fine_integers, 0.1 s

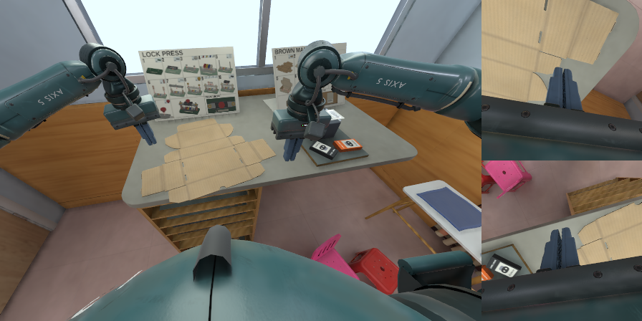R 392 -172 144, -2 1 -100, -3 100 1, 3. L 520 212 130, 5 -5 -100, -33 94 -6, 1. Base. Head -7 46. Camera 109 -10 435, 69 -8 -72, -12 -99 0
39163,-17199,14401,504,-31239,-173,348,52032,21226,13035,-5186,30567,-834,124,0,0,0,-1214,8011

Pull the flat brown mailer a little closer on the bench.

40032,-16305,14004,774,-31205,-317,0,51829,20614,12847,-6983,30139,-1091,0,-7,5,0,-1211,8008
